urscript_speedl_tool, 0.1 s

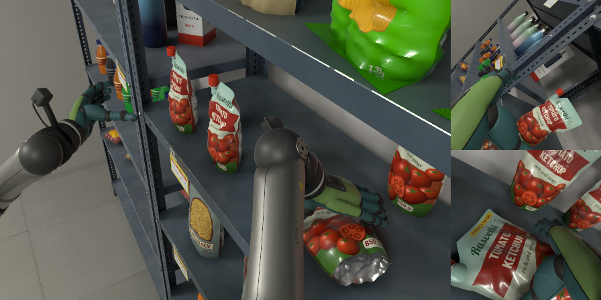R 170 546 529, 0 100 9, 98 -1 20, 96, tips 15 -36 106, 21 130 107, 4 131 108, -13 131 105, -30 123 86. L -222 444 799, 86 5 51, 51 -2 -86, 96, tips 15 36 106, 21 -130 107, 4 -130 108, -12 -131 104, -30 -124 85. Camera 1800, -1 59 81, 100 2 0

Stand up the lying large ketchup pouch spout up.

speedl(in_tool([-0.005, 0.004, 0.060, 0.05, -0.04, -0.01]), a=5) # right
rq_move(0) # right
set_thumb([0.000, 0.000, 0.000]) # right
set_index([0.000, 0.000, 0.000]) # right
set_middle([0.000, 0.000, 0.000]) # right
set_ring([0.000, 0.000, 0.000]) # right
set_little([0.000, 0.000, 0.000]) # right
speedl(in_tool([0.000, 0.000, 0.000, 0.00, 0.00, 0.00]), a=5) # left
rq_move(0) # left
set_thumb([0.000, 0.000, 0.000]) # left
set_index([0.000, 0.000, 0.000]) # left
set_middle([0.000, 0.000, 0.000]) # left
set_ring([0.000, 0.000, 0.000]) # left
set_little([0.000, 0.000, 0.000]) # left
